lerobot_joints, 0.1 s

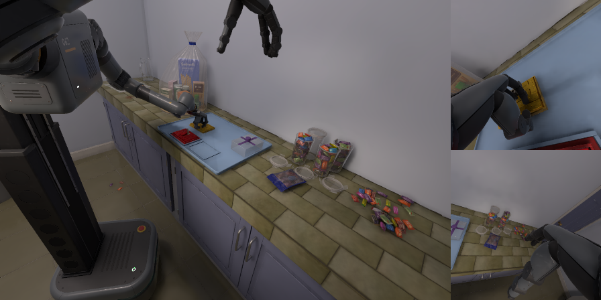R joints 81 79 -44 97 -98 88 -143, 566 -205 1292, 1 0 -100, 100 0 1, 96, tips 17 -11 123, 29 104 124, 6 105 125, -18 105 121. L joints 1 46 -30 96 3 -68 85, 512 402 779, -1 1 -100, -69 -72 0, 4, tips 17 -31 108, 25 -58 109, 6 -45 63, -14 -43 57. Torso joints 716. Base. Camera 423 -712 1345, 19 82 -54, 98 -17 8
{"right_j1.pos": 81.0, "right_j2.pos": 78.5, "right_j3.pos": -44.4, "right_j4.pos": 96.8, "right_j5.pos": -98.3, "right_j6.pos": 87.8, "right_j7.pos": -143.2, "right_grip.pos": 100, "right_thumb_x.pos": 16.9, "right_thumb_y.pos": -11.0, "right_thumb_z.pos": 122.5, "right_index_x.pos": 28.9, "right_index_y.pos": 104.1, "right_index_z.pos": 124.1, "right_middle_x.pos": 5.6, "right_middle_y.pos": 104.8, "right_middle_z.pos": 124.6, "right_ring_x.pos": -17.8, "right_ring_y.pos": 104.7, "right_ring_z.pos": 121.1, "left_j1.pos": 1.0, "left_j2.pos": 46.3, "left_j3.pos": -30.0, "left_j4.pos": 96.2, "left_j5.pos": 2.5, "left_j6.pos": -67.8, "left_j7.pos": 85.0, "left_grip.pos": 4, "left_thumb_x.pos": 17.0, "left_thumb_y.pos": -30.8, "left_thumb_z.pos": 108.1, "left_index_x.pos": 24.9, "left_index_y.pos": -57.8, "left_index_z.pos": 109.4, "left_middle_x.pos": 5.6, "left_middle_y.pos": -45.1, "left_middle_z.pos": 63.1, "left_ring_x.pos": -13.6, "left_ring_y.pos": -42.9, "left_ring_z.pos": 56.8, "t1.pos": 716.1, "forward.pos": 0.0, "left.pos": 0.0, "turn_left.pos": 0.0}

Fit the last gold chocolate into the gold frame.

{"right_j1.pos": 80.9, "right_j2.pos": 78.5, "right_j3.pos": -44.4, "right_j4.pos": 96.8, "right_j5.pos": -98.3, "right_j6.pos": 87.8, "right_j7.pos": -143.2, "right_grip.pos": 100, "right_thumb_x.pos": 17.0, "right_thumb_y.pos": -11.3, "right_thumb_z.pos": 123.3, "right_index_x.pos": 28.9, "right_index_y.pos": 104.0, "right_index_z.pos": 124.2, "right_middle_x.pos": 5.6, "right_middle_y.pos": 104.3, "right_middle_z.pos": 125.1, "right_ring_x.pos": -18.0, "right_ring_y.pos": 104.8, "right_ring_z.pos": 121.1, "left_j1.pos": 1.0, "left_j2.pos": 46.3, "left_j3.pos": -30.0, "left_j4.pos": 96.3, "left_j5.pos": 2.5, "left_j6.pos": -67.9, "left_j7.pos": 85.0, "left_grip.pos": 6, "left_thumb_x.pos": 17.0, "left_thumb_y.pos": -30.0, "left_thumb_z.pos": 108.0, "left_index_x.pos": 24.9, "left_index_y.pos": -58.9, "left_index_z.pos": 109.5, "left_middle_x.pos": 5.6, "left_middle_y.pos": -45.1, "left_middle_z.pos": 63.0, "left_ring_x.pos": -13.5, "left_ring_y.pos": -41.6, "left_ring_z.pos": 56.8, "t1.pos": 716.1, "forward.pos": 0.0, "left.pos": 0.0, "turn_left.pos": 0.0}
